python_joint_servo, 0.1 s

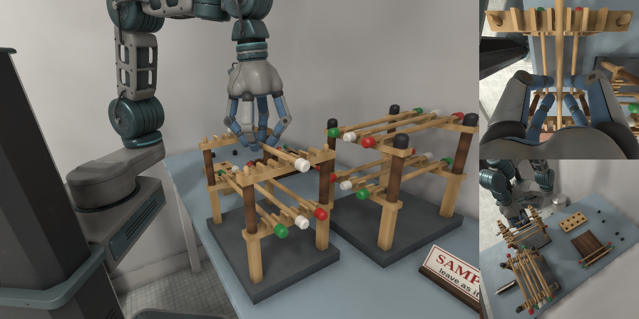R joints 11 100 13 91 1 76 -11, 84 -386 274, 0 0 -100, -19 -98 0, 33, tips 0 -26 156, 27 0 157, 0 27 157, -25 0 157. Torso joints 589. Base. Camera -411 -436 431, 91 17 -37, 15 -98 -10
arm.servo_j([0.193, 1.747, 0.223, 1.587, 0.014, 1.332, -0.193])
arm.gripper.move(0.033)
arm.move_thumb(0.000, -0.026, 0.156)
arm.move_index(0.027, 0.000, 0.157)
arm.move_middle(0.000, 0.027, 0.157)
arm.move_ring(-0.025, 0.000, 0.157)
torso.move(0.589)
base.move(0.000, 0.000, 0.000)

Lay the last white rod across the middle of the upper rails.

arm.servo_j([0.213, 1.728, 0.204, 1.550, 0.017, 1.387, -0.198])
arm.gripper.move(0.042)
arm.move_thumb(0.000, -0.030, 0.157)
arm.move_index(0.030, 0.000, 0.158)
arm.move_middle(0.000, 0.030, 0.158)
arm.move_ring(-0.030, 0.000, 0.158)
